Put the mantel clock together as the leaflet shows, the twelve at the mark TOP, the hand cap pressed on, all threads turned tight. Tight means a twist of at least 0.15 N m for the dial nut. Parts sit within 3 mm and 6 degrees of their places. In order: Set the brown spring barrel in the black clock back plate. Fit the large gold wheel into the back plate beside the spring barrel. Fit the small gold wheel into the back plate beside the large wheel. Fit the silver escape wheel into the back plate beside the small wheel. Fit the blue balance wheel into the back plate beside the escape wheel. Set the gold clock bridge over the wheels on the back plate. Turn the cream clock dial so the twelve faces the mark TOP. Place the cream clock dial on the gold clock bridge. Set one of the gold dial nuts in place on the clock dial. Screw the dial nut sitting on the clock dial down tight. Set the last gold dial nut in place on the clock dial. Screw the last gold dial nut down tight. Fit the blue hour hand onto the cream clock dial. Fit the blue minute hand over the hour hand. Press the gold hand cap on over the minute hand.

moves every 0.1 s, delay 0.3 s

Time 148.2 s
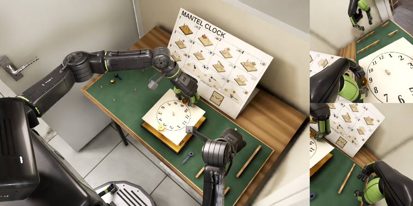C560 R540718327500600500568500574029t514525624i524568625m506568625r490540566l479539560e515712247 L511724380501600500407500536030t515476624i524431625m506431625r490460565l478460558e413675392

L499499500500457500500l501501501
L499499499500457500500
L500499499500457500500
L499499499500457500500
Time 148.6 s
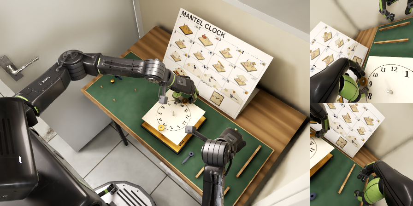C560 R540718327500600500568500574029t514525624i524568625m506568625r490540566l479539560e515712247 L511724380501600500403501477030t515476624i524431625m506430625r490460566l478460559e412677393

L498499500500461500500t500492500i500506501m500507500
L498499500500476500500t500489500i500510501m500511500
Lt500498500i500501500m500501500
Lt501487496i499504498m499505497r500500499l500500499
